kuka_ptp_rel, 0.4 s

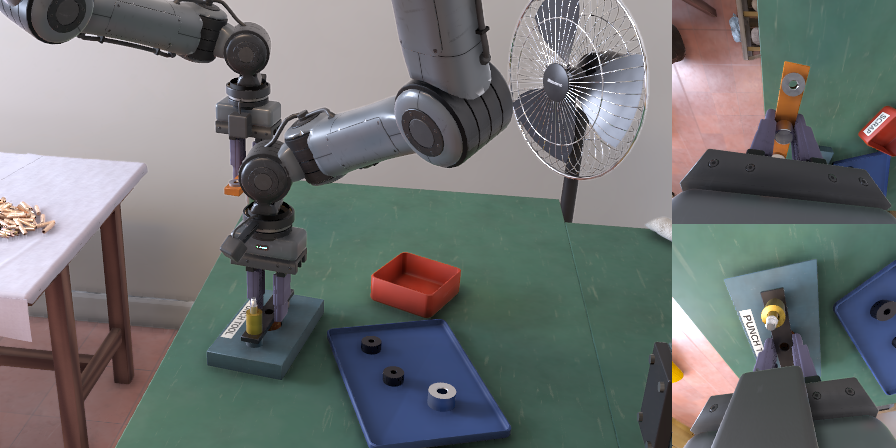R joints 13 16 -60 76 -44 -61 100, 286 -53 50, 0 0 -100, 0 -100 0, 25. L joints 32 0 -28 48 -49 -71 -109, 524 72 146, 0 0 -100, 0 -100 0, 25. Torso joints 699. Base. Camera -756 -457 702, 87 26 -42, 30 -95 3

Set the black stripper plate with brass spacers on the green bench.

R: PTP_REL {A1 -0.39, A2 0.60, A3 1.69, A4 3.37, A5 -4.72, A6 -2.09, A7 3.60}
R: GRIP(14.9)
L: PTP_REL {A1 0.00, A2 0.00, A3 -0.06, A4 -0.05, A5 0.07, A6 0.07, A7 -0.03}
L: GRIP(15.1)
